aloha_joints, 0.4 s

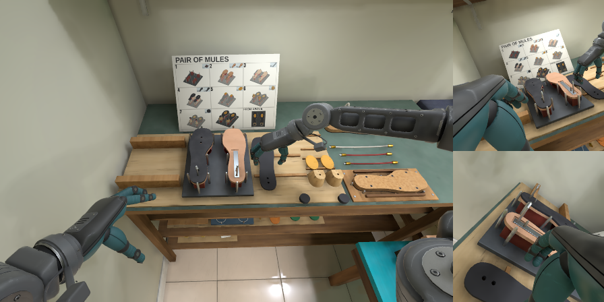R joints 60 105 -79 113 119 -40 -49, 402 -462 957, 2 2 -100, 76 65 2, 67, tips 15 6 124, 24 87 126, 6 88 126, -10 40 66. L joints 36 7 -28 120 50 -93 19, 437 -51 1107, -14 -39 -91, -70 69 -18, 96, tips 15 12 123, 21 -106 124, 4 -106 125, -13 -107 122. Torso joints 363. Head -46 50. Camera 213 -56 1523, 44 -46 -77, -72 -69 0
[0.624, 0.124, -0.492, 2.098, 0.870, -1.622, 0.339, 1.00, 0.015, 0.012, 0.123, 0.021, -0.106, 0.124, 0.004, -0.106, 0.125, -0.013, -0.107, 0.122, 1.043, 1.824, -1.375, 1.980, 2.079, -0.700, -0.848, 0.69, 0.015, 0.006, 0.124, 0.024, 0.087, 0.126, 0.006, 0.088, 0.126, -0.010, 0.040, 0.066, 0.363, -0.810, 0.877]

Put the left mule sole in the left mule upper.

[0.625, 0.124, -0.492, 2.098, 0.870, -1.623, 0.339, 1.00, 0.015, 0.012, 0.123, 0.021, -0.106, 0.124, 0.004, -0.106, 0.125, -0.013, -0.107, 0.122, 1.026, 1.812, -1.404, 1.965, 2.086, -0.668, -0.878, 0.69, 0.015, 0.005, 0.124, 0.024, 0.087, 0.126, 0.006, 0.088, 0.126, -0.010, 0.040, 0.066, 0.363, -0.808, 0.878]
